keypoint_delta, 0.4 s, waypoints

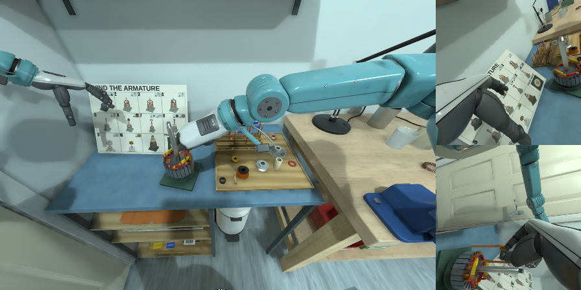R -79 259 279, -43 79 44, -85 -18 -50, 0, tips 15 40 124, 16 55 125, 6 45 62. L -402 235 415, 15 99 -2, -57 7 -82, 96, tips 15 12 123, 21 -106 124, 4 -106 125. Base. Head -12 42. Camera 1303, 0 67 74, 100 0 0

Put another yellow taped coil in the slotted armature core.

R458515537471500473473499457t501507498i501494498m500500500 L500500500 B500500500
